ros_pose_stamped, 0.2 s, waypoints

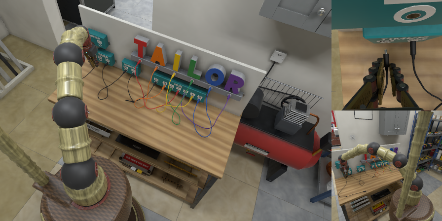R 709 434 71, 21 0 -98, 0 -100 0, 11. Base. Camera -144 -344 1164, 55 17 -82, 41 -91 9
pose: {position: {x: 0.7090, y: 0.4339, z: 0.0709}, orientation: {x: -0.995, y: -0.001, z: -0.104, w: 0.001}}
gripper: {position: 0.0106}
base: {forward: 0.0000, left: 0.0000, turn_left: 0.000}

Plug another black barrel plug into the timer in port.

pose: {position: {x: 0.7197, y: 0.4339, z: 0.0730}, orientation: {x: -0.997, y: -0.001, z: -0.079, w: 0.000}}
gripper: {position: 0.0000}
base: {forward: 0.0001, left: 0.0000, turn_left: 0.000}
